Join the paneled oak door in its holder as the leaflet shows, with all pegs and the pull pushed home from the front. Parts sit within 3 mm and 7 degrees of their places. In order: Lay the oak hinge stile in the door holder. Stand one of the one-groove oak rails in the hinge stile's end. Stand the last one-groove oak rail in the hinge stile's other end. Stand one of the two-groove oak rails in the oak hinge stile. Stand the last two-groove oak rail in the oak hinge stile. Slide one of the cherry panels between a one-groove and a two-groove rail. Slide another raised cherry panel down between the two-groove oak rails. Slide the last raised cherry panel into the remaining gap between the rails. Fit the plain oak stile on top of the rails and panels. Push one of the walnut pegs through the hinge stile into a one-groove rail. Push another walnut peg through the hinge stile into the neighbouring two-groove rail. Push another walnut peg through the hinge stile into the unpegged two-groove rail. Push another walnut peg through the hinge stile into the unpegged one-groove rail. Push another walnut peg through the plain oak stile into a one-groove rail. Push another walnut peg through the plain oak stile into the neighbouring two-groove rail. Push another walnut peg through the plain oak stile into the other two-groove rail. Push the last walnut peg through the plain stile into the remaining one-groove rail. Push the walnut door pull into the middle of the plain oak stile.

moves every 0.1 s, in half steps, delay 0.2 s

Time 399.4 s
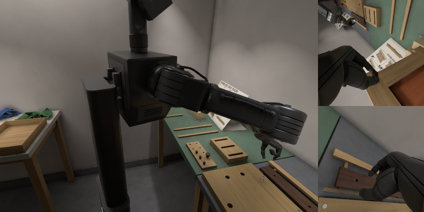C523 R631631408498599485598499481019t513517605i513561605m505537562r491534555l482533550e585556352 L568590563577557529476483596001t513469605i513449605m506462553r492464547l481465543e474533532

L498496496
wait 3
L501498498499502504500
L504496498498502509500
L506496499497502510500
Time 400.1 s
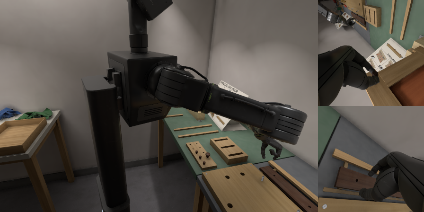C523 R631631408498599485598499481019t513517605i513561605m505537562r491534555l482533550e585556352 L568590563577557529476483596001t513469605i513449605m506462553r492464547l481465543e474533532

L507494498497500510500
L508496499
L508496499
hold
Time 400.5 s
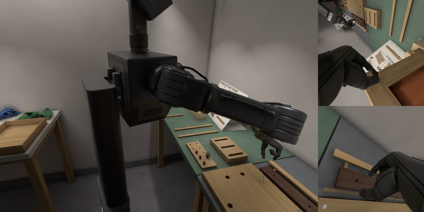C523 R631631408498599485598499481019t513517605i513561605m505537562r491534555l482533550e585556352 L569590563574562528478483596001t513469605i513449605m506462553r492464547l481465543e478532532

hold
L500498497
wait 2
L501498496
L506498499
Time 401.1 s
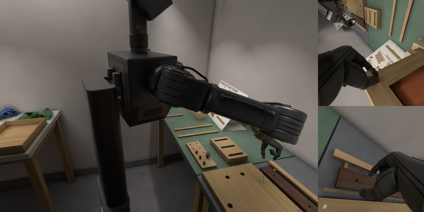C523 R631631408498599485598499481019t513517605i513561605m505537562r491534555l482533550e585556352 L570590564573562528478483596001t513469605i513449605m506462553r492464547l481465543e479532531

L510498500
L513498500
L513498500502498501500
L513498500
